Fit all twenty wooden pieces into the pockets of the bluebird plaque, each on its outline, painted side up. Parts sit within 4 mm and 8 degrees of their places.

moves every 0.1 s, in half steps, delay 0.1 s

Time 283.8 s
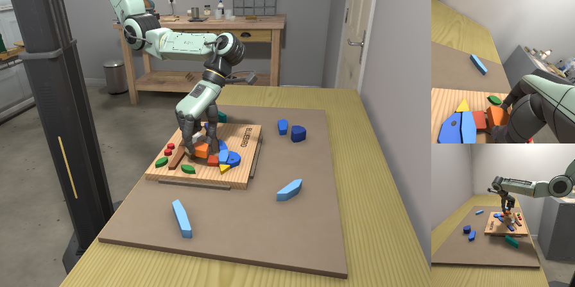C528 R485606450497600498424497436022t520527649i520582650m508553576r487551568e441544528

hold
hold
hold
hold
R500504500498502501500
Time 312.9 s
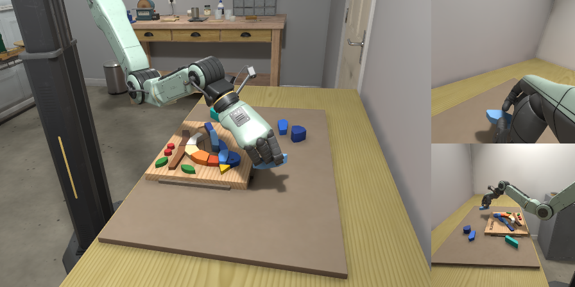C528 R531605426545589509528496404007t522536629i524572631m508553576r487551568e441584511

R497502503
hold
hold
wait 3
Re499494503
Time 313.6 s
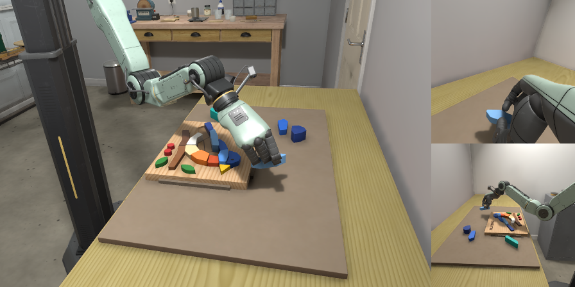C528 R530605426544589509527497404007t522536629i524572631m508553576r487551568e441584512

Re497488503
Re496486506
R500502500e496486506
Re496482506
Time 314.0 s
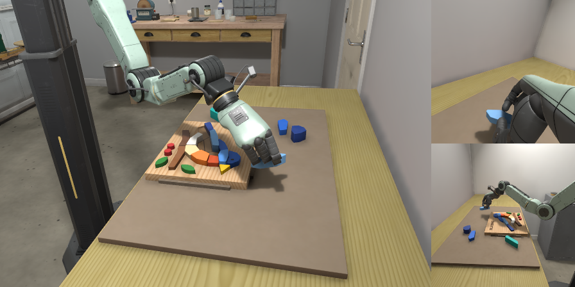C528 R530605426544589509527497404007t522536629i524572631m508553576r487551568e440581512

Re496478506
Re494474506
Re494472508
Re494470508
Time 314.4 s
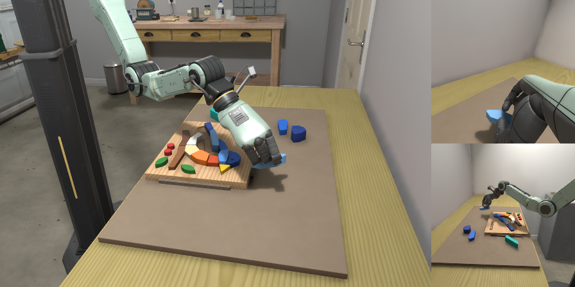C528 R530605426544589509527497404007t522536629i524572631m508553576r487551568e439575513

Re494468506
Re496466506
Re496466506
Re496466506
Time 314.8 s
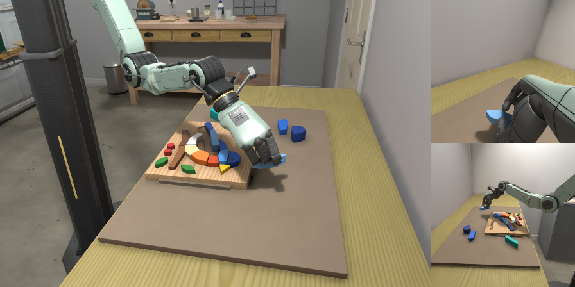C528 R530605426544589510527497404007t522536629i524572631m508553576r487551568e438568514

Re497466505
Re497464503
Re497462503
Re499462503
